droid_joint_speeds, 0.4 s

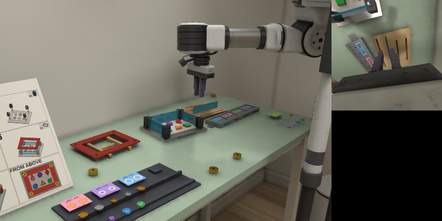R joints -55 90 97 119 94 83 34, 667 -31 98, 1 0 -100, 99 -15 1, 20. Torso joints 689. Base. Camera -189 1127 499, 63 -71 -32, -74 -67 3

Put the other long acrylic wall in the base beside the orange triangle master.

[0.25, -0.04, 0.04, -0.03, 0.06, -0.02, -0.23, 0.82, -0.003, 0.000, 0.000, 0.000]
